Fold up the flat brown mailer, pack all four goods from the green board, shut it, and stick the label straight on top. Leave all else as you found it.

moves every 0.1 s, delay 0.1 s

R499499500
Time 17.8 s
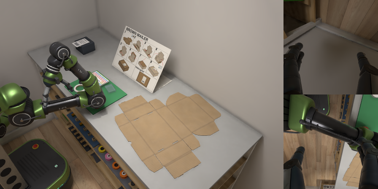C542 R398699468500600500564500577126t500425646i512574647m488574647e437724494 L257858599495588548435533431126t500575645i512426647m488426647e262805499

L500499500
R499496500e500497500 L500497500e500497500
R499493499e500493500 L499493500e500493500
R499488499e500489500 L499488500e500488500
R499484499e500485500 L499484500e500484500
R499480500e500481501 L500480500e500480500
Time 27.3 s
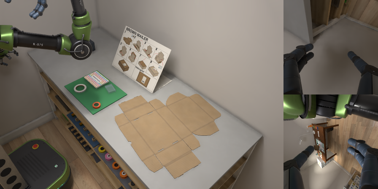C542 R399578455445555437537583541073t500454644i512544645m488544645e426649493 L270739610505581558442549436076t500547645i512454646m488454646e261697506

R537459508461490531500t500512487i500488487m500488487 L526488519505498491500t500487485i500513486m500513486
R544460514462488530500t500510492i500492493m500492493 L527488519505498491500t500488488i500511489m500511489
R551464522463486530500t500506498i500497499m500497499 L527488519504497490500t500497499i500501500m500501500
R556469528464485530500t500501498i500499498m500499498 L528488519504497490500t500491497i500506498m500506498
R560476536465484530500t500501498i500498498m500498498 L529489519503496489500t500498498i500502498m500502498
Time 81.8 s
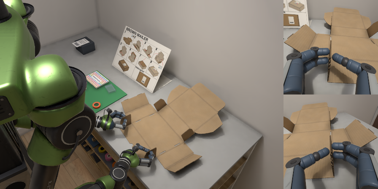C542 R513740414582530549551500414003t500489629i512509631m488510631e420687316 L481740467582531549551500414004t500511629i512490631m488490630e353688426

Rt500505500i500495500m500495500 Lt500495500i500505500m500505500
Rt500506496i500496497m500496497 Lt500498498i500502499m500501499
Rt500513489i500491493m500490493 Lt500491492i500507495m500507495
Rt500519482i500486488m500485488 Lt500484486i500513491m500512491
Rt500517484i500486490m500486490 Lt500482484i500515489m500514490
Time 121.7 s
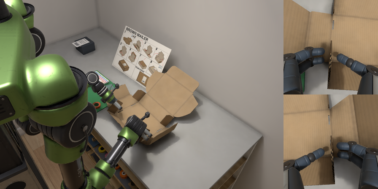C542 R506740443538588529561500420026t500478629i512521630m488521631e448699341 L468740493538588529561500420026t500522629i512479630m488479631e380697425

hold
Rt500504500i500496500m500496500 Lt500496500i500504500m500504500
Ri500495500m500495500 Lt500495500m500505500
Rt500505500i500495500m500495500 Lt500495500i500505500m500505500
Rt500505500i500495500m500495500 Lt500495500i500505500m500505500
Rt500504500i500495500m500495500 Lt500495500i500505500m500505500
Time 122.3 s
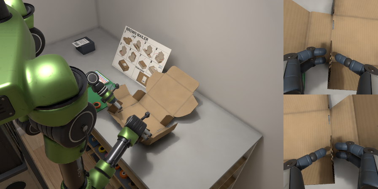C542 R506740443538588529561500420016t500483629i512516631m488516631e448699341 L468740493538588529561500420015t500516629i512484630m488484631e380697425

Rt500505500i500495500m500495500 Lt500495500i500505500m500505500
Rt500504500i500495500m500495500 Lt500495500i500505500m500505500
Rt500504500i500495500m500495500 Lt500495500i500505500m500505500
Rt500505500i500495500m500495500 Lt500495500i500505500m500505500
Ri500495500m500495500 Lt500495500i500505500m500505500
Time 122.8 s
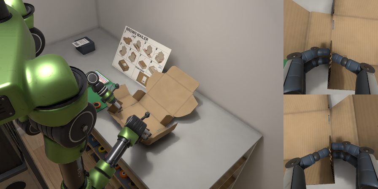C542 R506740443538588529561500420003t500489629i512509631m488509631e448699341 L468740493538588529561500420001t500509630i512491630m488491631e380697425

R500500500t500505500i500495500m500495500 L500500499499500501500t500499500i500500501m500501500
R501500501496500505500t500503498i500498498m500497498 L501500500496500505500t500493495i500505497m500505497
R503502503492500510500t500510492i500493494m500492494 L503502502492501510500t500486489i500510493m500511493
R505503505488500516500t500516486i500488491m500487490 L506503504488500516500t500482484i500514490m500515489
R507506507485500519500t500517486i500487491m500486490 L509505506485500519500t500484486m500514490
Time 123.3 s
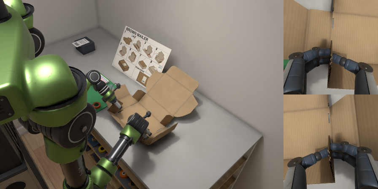C542 R506741444530592523561500420000t500492628i512507629m488507630e452699346 L469741493530592523560500420000t500507628i512492630m488492630e384698431

R509508509484500521500i500486492m500485490 L511508507484500521500t500483487i500514492m500515490
R510509510483500521500 L512509507483500521500
R510511510484501521500 L512511506484500521500
R509511509485501520500 L512511505485500519500
R507512508489501516500 L511512504488500515500
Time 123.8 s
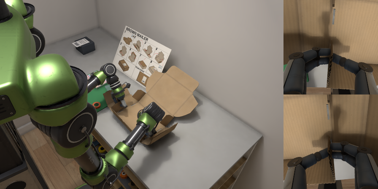C542 R510745447503600501560499420000t500492628i512506629m488508630e466697365 L473745496502600502560501420000t500507628i512492629m488492630e400699448

R506511507492500512500 L509511503491500511500
R506508502 L509508499
R508504496498501504500 L511504494497500503500
R513502488500502502500 L517502488
R519501482501503501500 L524501484499501499500
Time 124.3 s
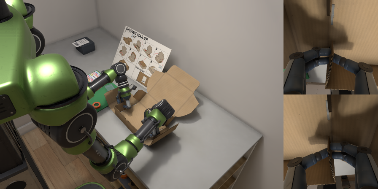C542 R513748447492599493560499420000t500492628i512506630m488508630e472695371 L477748495491599494559501420000t500507628i512493630m488491630e408698454

R526501477501503500500 L532501479500502499500
R530501474501504500500 L536501476500503499500
R532500472500504500500 L539501474500503499500
R532500471500504500500 L540501473499503499500
R531500472500504499500 L538501474499502499500
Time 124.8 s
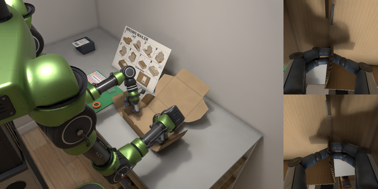C542 R525748437491599494557500418000t500492628i512506630m488508630e475695369 L491748487490599495556501417000t500507628i512493630m488491630e415696456

R528500475 L534501477499502498500
R521500480501503500500 L526501482500501498500
R515500486 L518501486
R508500491 L511501491
L505501495499500499500t500484488m500517489
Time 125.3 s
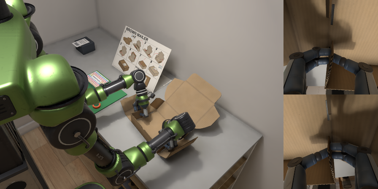C542 R533748429491599494554500416000t500492628i512506630m488508630e478694367 L501748480490599495554501416000t500507628i512493630m488491630e421695456

hold
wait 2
Lt500488492i500510494m500513493
L500501498500499499500t500496497i500504498m500505498
Lt500501500i500499500m500499500
L500501499t500502500i500498500m500498500
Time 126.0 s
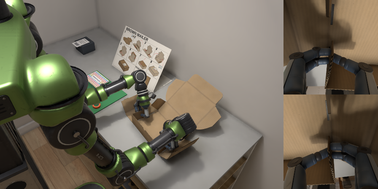C542 R534748429491599494554500416000t500492628i512506630m488508630e478694367 L501748479490599495553500415000t500507628i512493630m488491630e421694456

Lt500503500i500496500m500497500
Lt500504500i500495500m500496500
Lt500508500i500493500m500494500
Lt500507501i500495501
R499501500 Lm500497500
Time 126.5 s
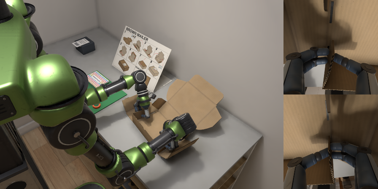C542 R534748429491599494554500416000t500492628i512506630m488507630e478695367 L502748479491599494554500416011t500514629i512486630m488485630e421695456

Rt500516488 Lm500500501
L499497499500500499500m500501500
L499488500502500495500
L500477499503500490500
L502469498503499484500
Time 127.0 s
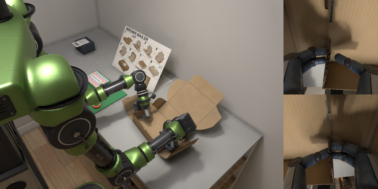C542 R534748429491599494554500416000t500492628i512506630m488507630e478695367 L502747479494600495554499416016t500517629i512485631m488484631e419695455

L506466497501498478500
L514471497498498474500
L521478498496497472500
L518489500496496472500
L511499501497495474500
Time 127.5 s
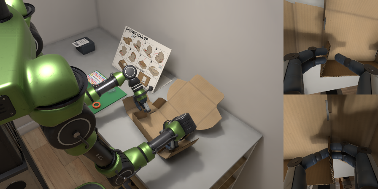C542 R534748429491599494554500416000t500492628i512506630m488507630e478694367 L507735478526597495553481417016t500517629i512485631m488484631e410698452

L503507500498496482500
Rt500512492i500489494m500489493 L500511500
Rt500504497i500496498m500496498 L499509500500499496500
Rt500499500i500501500m500501500 L499507499
Rt500498500i500502500m500502500 Lm500497502
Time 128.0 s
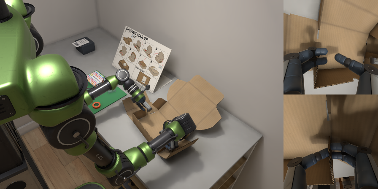C542 R534749429491599494554500416000t500491628i512507630m488507630e478694367 L510737479544589494551469420014t500517629i512485631m488487629e404699449

Rt500497500i500503500m500504500 Lm500496503
Rt500496500i500504500m500504500 Lm500495503
Rt500495500i500506500m500506500 Lm500495504
Lm500495503
Rt500498501 Lm500494504
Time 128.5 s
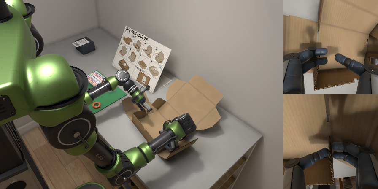C542 R534749429491599495554500416010t500486629i512512630m488513630e478695367 L510737479544589494552469420015t500517629i512485631m488486629e404699449

hold
R500496500t500496501i500505500m500504500
R501482501t500496500i500504500 Lm500494503
R504467503500500499500t500496500i500504500m500504500
R516458510t500496500i500504500m500504500 Lm500494503
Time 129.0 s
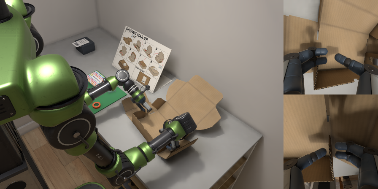C542 R534744430491599495554500416020t500481629i512518631m488518630e479694367 L510737479544589495552470420015t500517629i512485631m488485630e404699449

R530458517501500498500 Lm500494503
R543464525501500498500 Lm500494503
R548473529502500497500t500501500i500499500m500500501 Lm500494503
R544489528t500505498i500496499m500496499
R534505523501500497500t500503500i500497500m500497500 L498503499
